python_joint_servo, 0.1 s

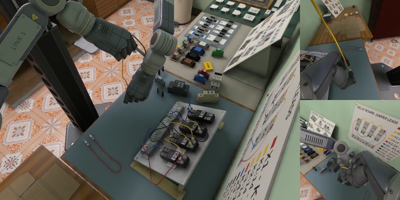R joints 29 88 -65 119 69 -84 79, 395 20 338, -9 35 -93, 97 26 1, 0, tips 18 39 107, 19 51 108, 7 45 64, -10 42 57, -21 42 52. L joints 31 79 -99 87 113 -60 -19, 389 7 139, -45 1 -89, -25 96 13, 9, tips 18 -30 107, 18 -64 108, 6 -44 74, -10 -40 66, -21 -39 60. Torso joints 614. Base. Camera 746 -315 734, -37 46 -80, 82 58 -5
right.servo_j([0.515, 1.536, -1.132, 2.084, 1.210, -1.468, 1.373])
right.gripper.move(0.000)
right.move_thumb(0.018, 0.039, 0.107)
right.move_index(0.019, 0.051, 0.108)
right.move_middle(0.007, 0.045, 0.064)
right.move_ring(-0.010, 0.042, 0.057)
right.move_little(-0.021, 0.042, 0.052)
left.servo_j([0.545, 1.380, -1.726, 1.522, 1.973, -1.054, -0.338])
left.gripper.move(0.009)
left.move_thumb(0.018, -0.030, 0.107)
left.move_index(0.018, -0.064, 0.108)
left.move_middle(0.006, -0.044, 0.074)
left.move_ring(-0.010, -0.040, 0.066)
left.move_little(-0.021, -0.039, 0.060)
torso.move(0.614)
base.move(0.000, 0.000, 0.000)

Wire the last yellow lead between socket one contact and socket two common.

right.move_thumb(0.018, 0.044, 0.104)
right.move_index(0.020, 0.047, 0.105)
right.move_ring(-0.010, 0.043, 0.057)
right.move_little(-0.021, 0.041, 0.053)
left.servo_j([0.537, 1.374, -1.726, 1.507, 1.972, -1.056, -0.347])
left.move_thumb(0.018, -0.029, 0.107)
left.move_index(0.017, -0.065, 0.108)
